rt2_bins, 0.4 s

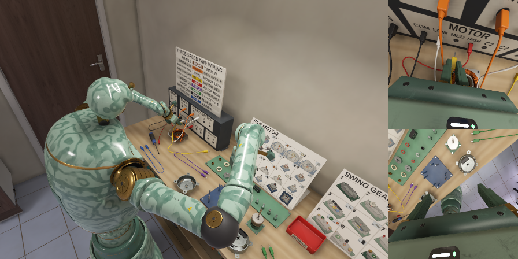R 401 -402 311, 0 1 -100, -47 -88 -1, 110. L 611 285 81, 64 -1 -77, -1 -100 1, 11. Base. Camera -72 -697 932, 51 61 -60, 79 -62 4

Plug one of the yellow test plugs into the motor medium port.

0 128 128 128 128 128 128 0 143 131 121 128 128 129 254 128 128 128
